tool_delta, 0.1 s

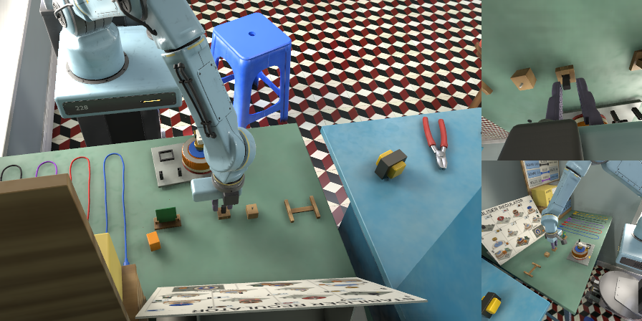R 13 839 546, 0 100 0, -98 0 -20, 21. Base. Camera 875, 4 78 63, 100 -5 0

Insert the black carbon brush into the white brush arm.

R500504501 B500500500
